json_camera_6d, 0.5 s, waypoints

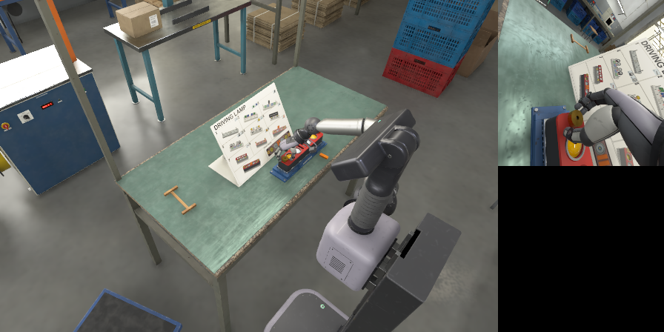R 160 -33 1422, 0 68 73, -100 -1 2, 34, tips 13 15 104, 20 62 105, 5 62 105, -9 34 55. Base. Camera 1915, 1 -68 -74
{"arm": {"position": [0.160, -0.033, 1.422], "rotation": [-0.021, 0.735, -0.678, -1.000, -0.014, 0.016], "gripper": 0.034, "thumb": [0.013, 0.015, 0.104], "index": [0.020, 0.062, 0.105], "middle": [0.005, 0.062, 0.105], "ring": [-0.009, 0.034, 0.055]}, "base": [0.000, 0.000, 0.000]}

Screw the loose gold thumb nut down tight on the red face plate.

{"arm": {"position": [0.158, -0.033, 1.420], "rotation": [0.803, 0.442, -0.401, -0.597, 0.584, -0.551], "gripper": 0.022, "thumb": [0.013, 0.023, 0.104], "index": [0.020, 0.055, 0.105], "middle": [0.006, 0.060, 0.105], "ring": [-0.009, 0.033, 0.056]}, "base": [0.000, 0.000, 0.000]}
